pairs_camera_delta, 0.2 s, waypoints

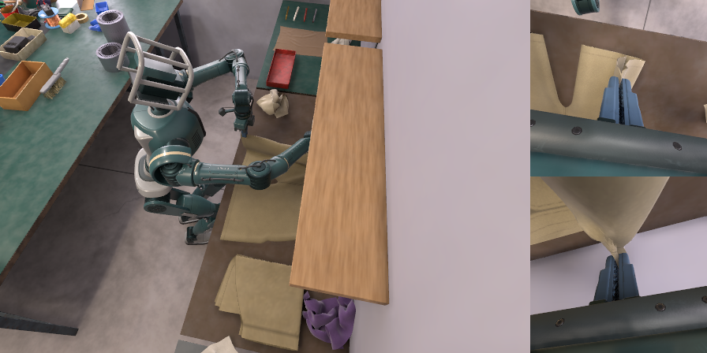R 336 -46 1288, 68 53 51, 26 -82 51, 4. L -90 -189 1284, -1 53 85, 26 -82 51, 2. Base. Camera 1929, 0 -53 -85

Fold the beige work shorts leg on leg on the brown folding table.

R: position x=+0 y=+0 z=+0 rotation rx=+0.0 ry=+0.1 rz=+0.0 grip=-4 | L: position x=+0 y=+0 z=+0 grip=-2 | base forward=-12 left=-28 turn_left=+0.9
